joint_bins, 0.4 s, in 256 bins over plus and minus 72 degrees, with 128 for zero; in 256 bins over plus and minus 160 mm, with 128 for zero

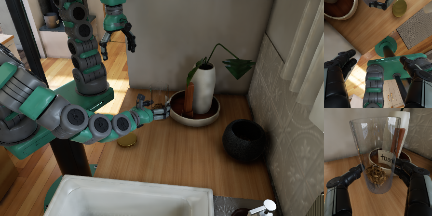R joints -16 11 20 27 54 19 -52, 564 130 1021, 1 97 -22, 100 1 9, 62, tips 0 -39 145, 12 40 146, -12 40 146. L joints -9 -3 -3 22 6 33 87, 370 133 1192, 0 0 -100, -22 -98 0, 100, tips 0 59 145, 12 -58 147, -12 -58 147. Camera 1010 -478 1600, -45 64 -62, 81 58 1

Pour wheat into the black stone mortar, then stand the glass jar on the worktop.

130 128 132 134 127 126 118 95 128 128 128 128 128 128 128 128 128 128 128 128 128 128 128 128 203 128 128 128 128 128 128 128 128 128
